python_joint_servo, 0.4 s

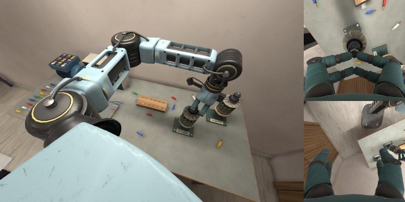R joints 24 144 4 91 -33 115 95, 272 -389 589, 0 0 -100, 0 100 0, 112, tips 19 -66 131, 19 66 131, -19 66 131, -19 -66 131. L joints 89 31 -87 104 -90 93 76, 436 70 233, 0 0 -100, 100 4 0, 7, tips 19 12 109, 19 -12 109, -19 -6 107, -19 6 107. Torso joints 774. Base. Head 42 54. Camera 107 48 645, 43 40 -81, 67 -74 0
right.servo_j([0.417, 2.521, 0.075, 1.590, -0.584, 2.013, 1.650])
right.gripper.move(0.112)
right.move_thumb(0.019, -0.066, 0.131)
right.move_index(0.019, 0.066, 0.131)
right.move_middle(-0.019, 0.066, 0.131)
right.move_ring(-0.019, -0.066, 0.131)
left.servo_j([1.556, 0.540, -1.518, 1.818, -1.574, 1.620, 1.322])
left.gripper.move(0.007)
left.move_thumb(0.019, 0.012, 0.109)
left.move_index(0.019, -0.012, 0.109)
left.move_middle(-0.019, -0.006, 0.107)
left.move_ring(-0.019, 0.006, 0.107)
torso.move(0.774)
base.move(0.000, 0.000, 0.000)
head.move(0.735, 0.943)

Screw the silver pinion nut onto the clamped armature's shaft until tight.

right.servo_j([0.415, 2.522, 0.076, 1.589, -0.584, 2.013, 1.650])
left.servo_j([1.562, 0.595, -1.528, 1.911, -1.569, 1.606, 0.312])
left.gripper.move(0.000)
left.move_thumb(0.019, 0.007, 0.106)
left.move_index(0.019, -0.005, 0.105)
left.move_middle(-0.019, -0.002, 0.104)
left.move_ring(-0.019, 0.002, 0.105)
head.move(0.733, 0.942)
